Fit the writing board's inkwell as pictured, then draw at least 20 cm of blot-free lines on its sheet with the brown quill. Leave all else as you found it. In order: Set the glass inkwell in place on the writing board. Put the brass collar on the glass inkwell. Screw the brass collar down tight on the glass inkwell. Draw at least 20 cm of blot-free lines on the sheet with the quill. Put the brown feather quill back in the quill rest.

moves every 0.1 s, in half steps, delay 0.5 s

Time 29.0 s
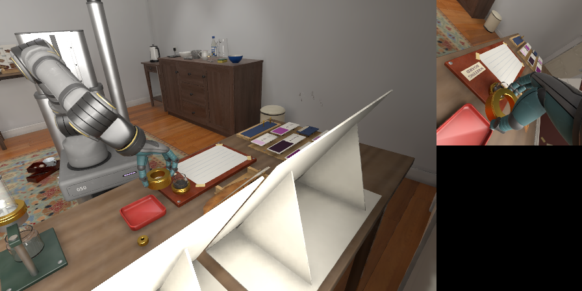C526 R463579372500600500559500581052t512504605i519569605m504569605e393518401

R510504515500470500500t503522498
hold
hold
hold
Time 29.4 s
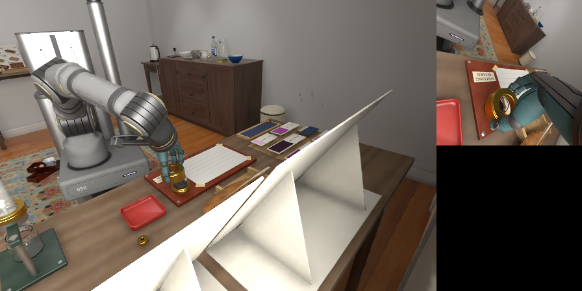C526 R469580379500600500509500600052t512504605i519569605m504569605e405528397

hold
R500502500500498500500
R500504502500490500500
R500508504500480500500
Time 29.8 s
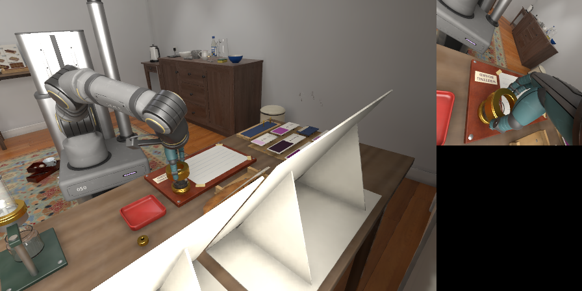C526 R470580381500600500495500600052t514504605i519569605m504569605e409531397

R501512506500472500500t500522498
R500512504498470500500
R498514504500476500500
R498514502500484500500
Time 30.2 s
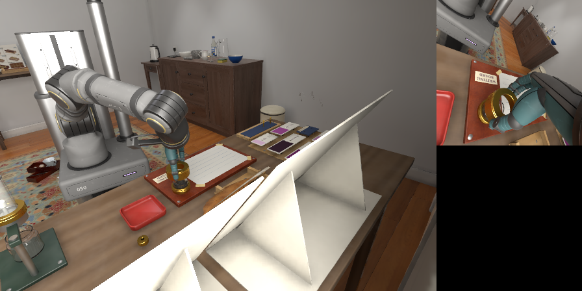C526 R470581381500600500494500600052t514504605i519569605m504569605e409531397

R498516502
R498516500
R498518500
R498516500
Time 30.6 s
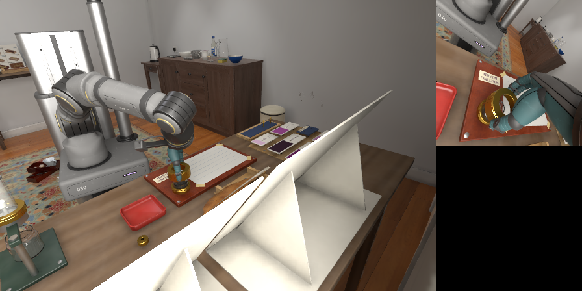C526 R471582382500600500479500598052t513504605i519569605m504569605e412534398

R498516500
R498516500
R498516498
R500516500
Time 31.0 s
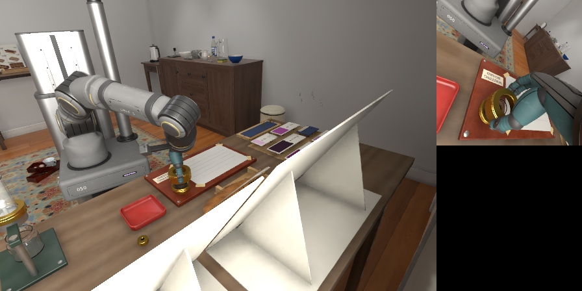C526 R470585382500600500475500597052t513504605i519569605m504569605e413535397

R500516500
R498514500
R498510500
hold
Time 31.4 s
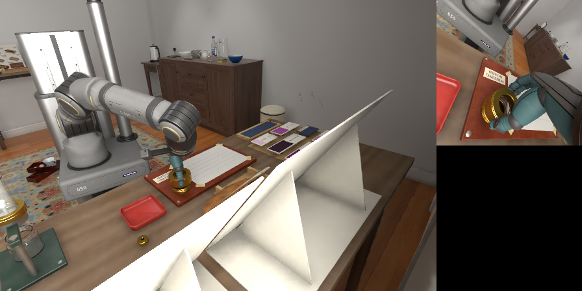C526 R470587382500600500475500597052t513504605i519569605m504569605e413535397

hold
R500504500500528500500
R500504500500560500500
R502504500500600500500
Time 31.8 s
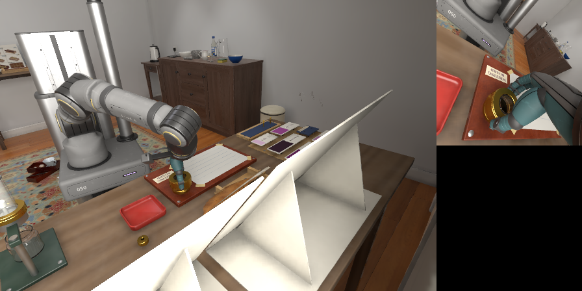C526 R470589382500600500475500597052t513504605i519569605m503569605e413536397

R502504500500628500500
R502504500500644500500
R502504500500652500500
R502504498500654500500
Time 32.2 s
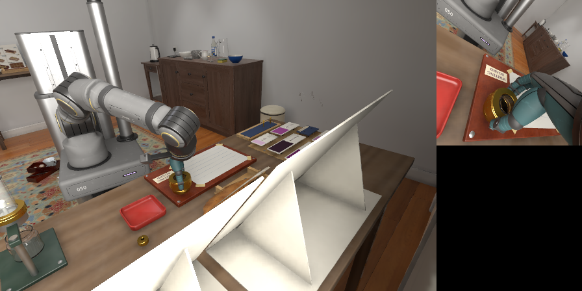C526 R470589382500600500487500599052t513504605i519569605m503568605e410533396

R502504498500656500500
R500506496500656500500
R500506496500652500500
R498504496500632498500
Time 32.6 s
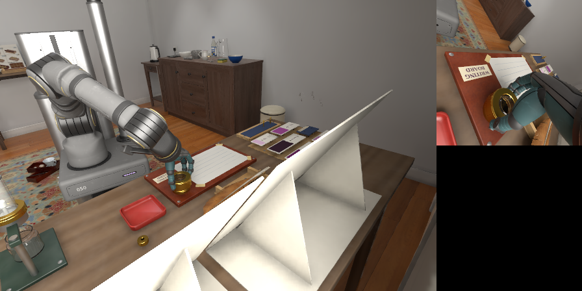C526 R471589382499600499558501581052t513504605i519568605m503568605e397519401

R498504498498608498500t504523498i498488499m500495500
R498504498498588498500
R500504500500580498500
R500506500500576500500t502521498i499485498m501493499
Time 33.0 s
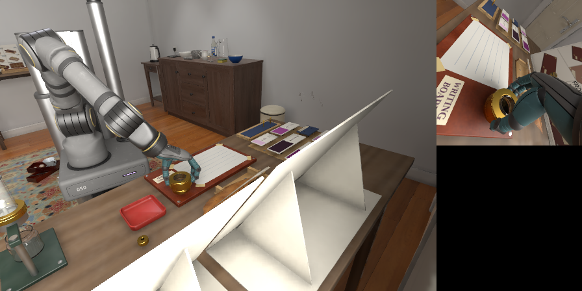C526 R471589382498600501600502507052t511504605i519568605m503568605e390507417

R500506500500578500500
R500504500498578502500
R500504498498584502500e531506531
R500504498498606502500
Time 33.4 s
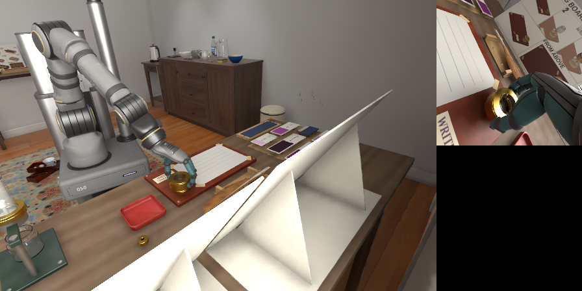C526 R471589381500600501588501452052t513505605i518570605m503569605e390504428

R500504498496628502500
R500504498496646502500
R498504498496652502500
R498504500498654502500
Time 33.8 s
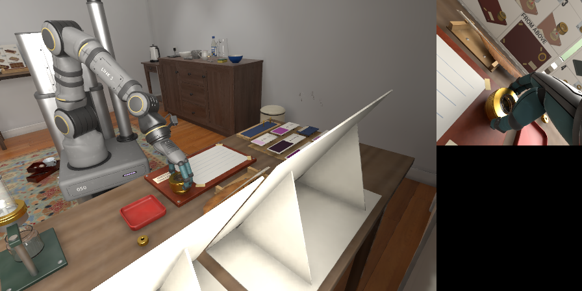C526 R471589381500600502559502419052t512506605i518570605m503570605e394504433

R498504500498654504500
R498504502500656504500
R498504502500650504500
R500504504500626502500
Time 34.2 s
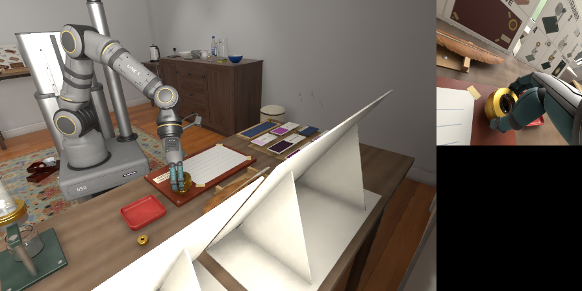C526 R471590381502600502487502401052t513505605i518569605m503569605e407509436

R500504504500598502500
R500504502500574502500
R500504502502556502500
R500502502502534502500
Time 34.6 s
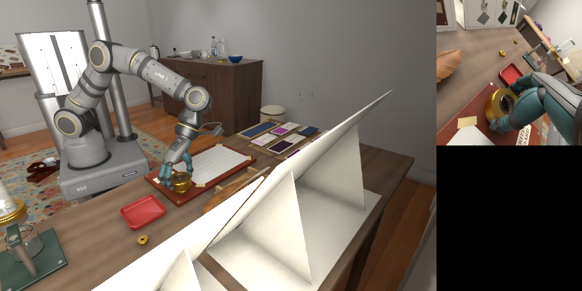C526 R470590381502600500416501446052t512504605i518569605m503569605e423522433

hold
hold
hold
R502504500500502500500t503521498i499487498
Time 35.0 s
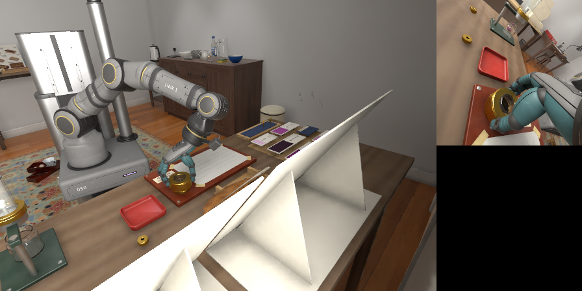C526 R470590381501600499400501492052t512505605i518569605m503569605e429531426

R502504500500504500500t501510500i499494500m500497500
R500504500500508500500t499500500i500499500m500499500
Rt499498500i500501500m500501500
R500504498500500500500t500498500m500501500
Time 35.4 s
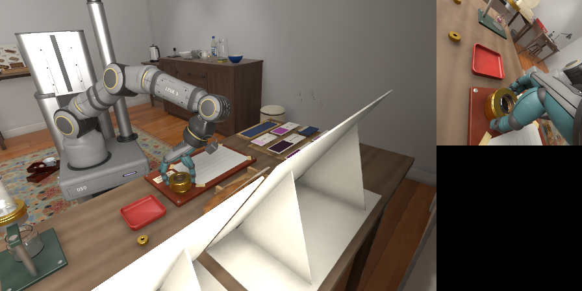C526 R470590382500600500400500500052t513505605i518569605m503569605e430533425

R500504498500472500500t500498500i500501500m500502500
R500502498500440500500t500497500i500502500m500503500
R502502498500402500500t500493500i500510500m501511500
R502500498500374500500t500495500i500510500
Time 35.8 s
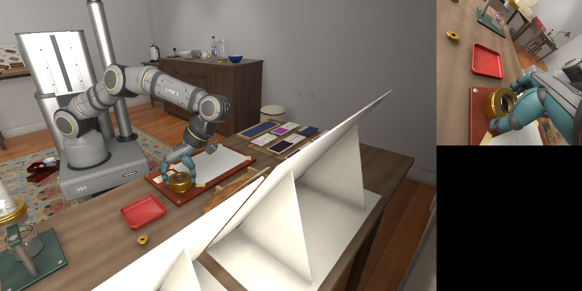C526 R470590382500600499400500503055t513503605i518571605m503570606e430534424

R502500498500356500500t500498500i500506500m500506500
R502500500500348500500
R502502502500344500500
R502502504500344500500
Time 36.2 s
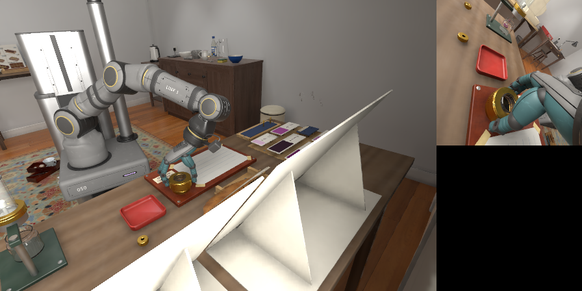C526 R470590381500600500403500477064t513499605i518576605m503575606e428529428

R503504506500344500500
R501504506500348500500
R499504506498366500500
R498502504500386498500
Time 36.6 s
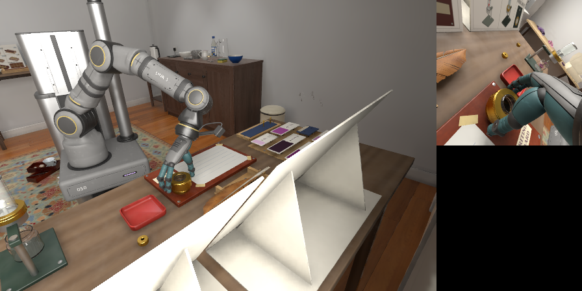C526 R471590381501600500451501413072t512497605i518582605m503582606e415514436

R498502502500402498500
R500500498500410498500
R500500496498416498500
R500500496498422498500
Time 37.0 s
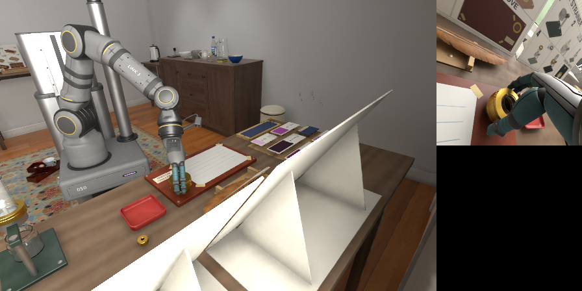C526 R471590382499600501533501406072t512497605i518582605m503582606e399505436

R500500496498424498500
R500502498500416498500
R500500498500400498500
R502500498502382498500
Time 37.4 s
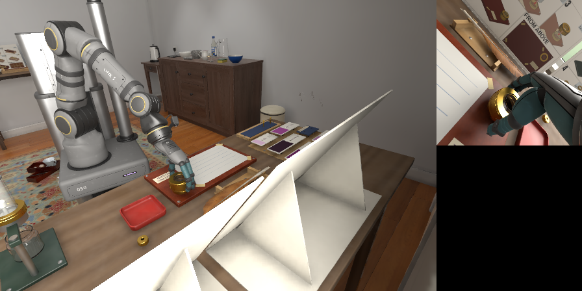C526 R471590382499600501576502435072t512497605i518582605m503582606e393504432

R502498498502366496500
R500498498502354496500
R498500496502348496500
R496502496502344498500
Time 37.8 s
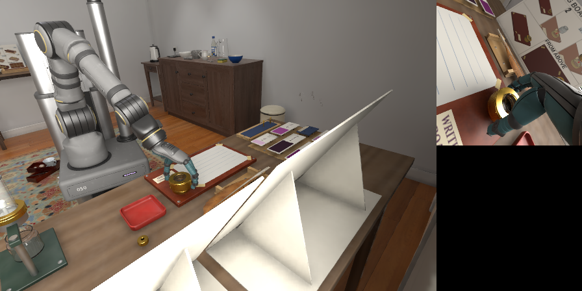C526 R471590382498600500597502476072t512497605i518582605m503582606e390505425

R495504494502346500500
R494504497500348500500
R493504495500364502500
R496502496500382502500
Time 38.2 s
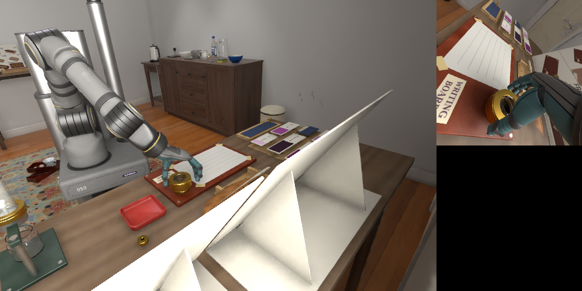C526 R471590382500600499586501551072t512497605i518582605m503582606e394512410

R498502498500408502500
R498502500500430502500
R498502500500458502500
hold
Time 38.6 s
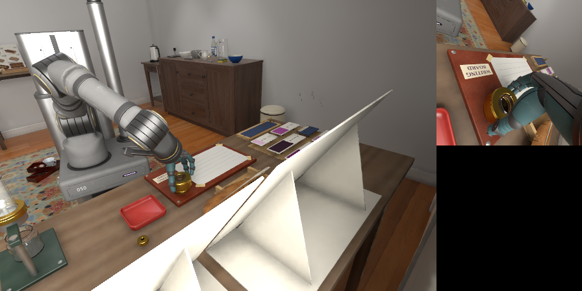C526 R471590382501600499518500598072t512497605i518582605m503582606e405527398

hold
R498502500500498500500
hold
hold
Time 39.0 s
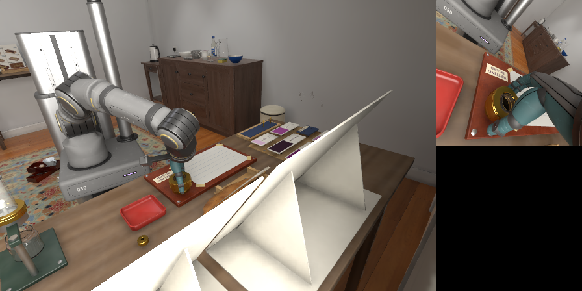C526 R471590382500600500473500596072t512497605i518582605m503582606e414536398

Rt500505500i500495500m500495500
Rt500511500i500489500m500490500
Rt500511500i500488500m500489500
Rt500504500i499500500m500497500
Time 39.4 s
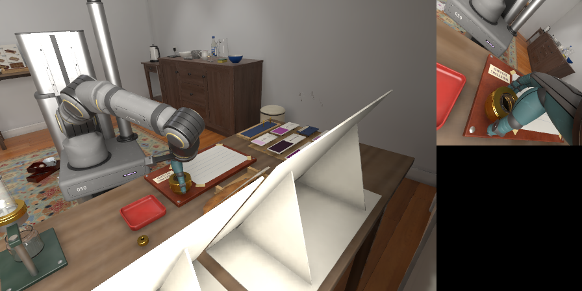C526 R471590382500600500470500595072t512497605i518582605m503582606e415537398

Rt500506500i499497500m500500499
Rt501515499i499490500m500497499
Rt502524497i500484499m500493499
hold
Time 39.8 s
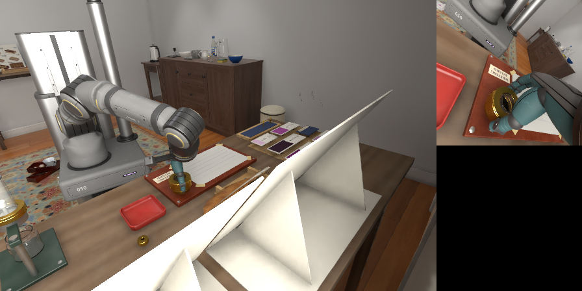C526 R471590382500600500470500595055t513505605i518573605m503573606e415537398

R500502500500516500500t502526496i500483498m501492499
R498502500500544500500
R498502500500580498500i499483498
R498502500500614498500m500492499
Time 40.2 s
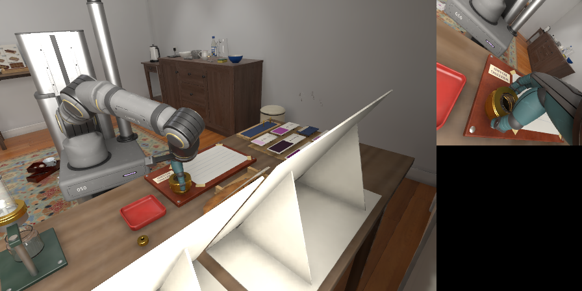C526 R471590382500600500470500595052t512507605i518572606m503572605e415537398

R498502500500636500500
R498502500500648500500
R500502500500654500500
R498502500500656500500
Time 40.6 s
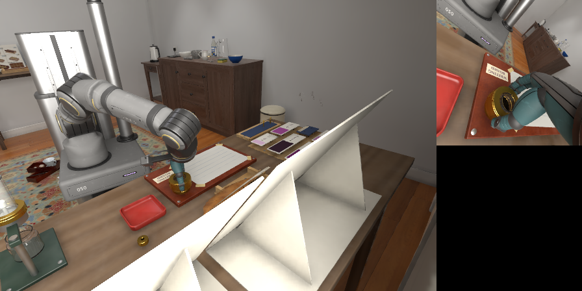C526 R471590382500600500489500599051t512507605i518571606m504571605e411533397

R498504500500656500500
R498504500500656500500
R498504500500642498500
R498504500500618498500
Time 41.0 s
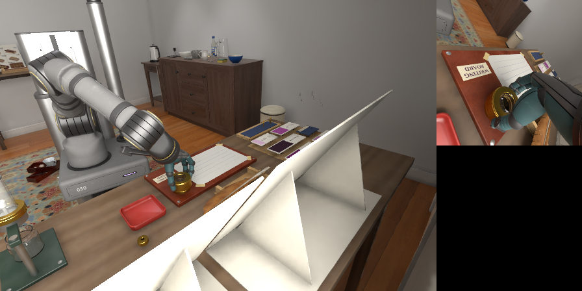C526 R471590382500600499563501578051t512506605i518571605m503570605e397518403

R498504500500596498500t504527495m500493499
R498504502500584498500
R500502502498578500500
R502502502498576500500
